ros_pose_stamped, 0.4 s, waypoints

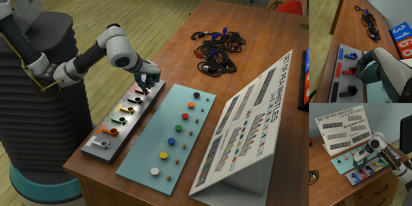R 487 -155 60, 3 2 -100, 67 74 3, 4, tips 15 37 124, 24 57 125, 7 55 125, -10 41 63, -22 39 57. Camera 570 -971 701, -5 75 -66, 100 7 0
pose: {position: {x: 0.4866, y: -0.1547, z: 0.0601}, orientation: {x: 0.361, y: 0.932, z: 0.015, w: 0.008}}
gripper: {position: 0.0040}
thumb: {thumb_x: 0.0155, thumb_y: 0.0373, thumb_z: 0.1237}
index: {index_x: 0.0239, index_y: 0.0572, index_z: 0.1252}
middle: {middle_x: 0.0066, middle_y: 0.0555, middle_z: 0.1253}
ring: {ring_x: -0.0098, ring_y: 0.0408, ring_z: 0.0626}
little: {little_x: -0.0216, little_y: 0.0392, little_z: 0.0567}

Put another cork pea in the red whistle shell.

pose: {position: {x: 0.4805, y: -0.1526, z: 0.0541}, orientation: {x: 0.348, y: 0.937, z: 0.016, w: 0.007}}
gripper: {position: 0.0020}
thumb: {thumb_x: 0.0154, thumb_y: 0.0379, thumb_z: 0.1241}
index: {index_x: 0.0237, index_y: 0.0563, index_z: 0.1250}
middle: {middle_x: 0.0066, middle_y: 0.0546, middle_z: 0.1247}
ring: {ring_x: -0.0099, ring_y: 0.0409, ring_z: 0.0630}
little: {little_x: -0.0214, little_y: 0.0392, little_z: 0.0566}
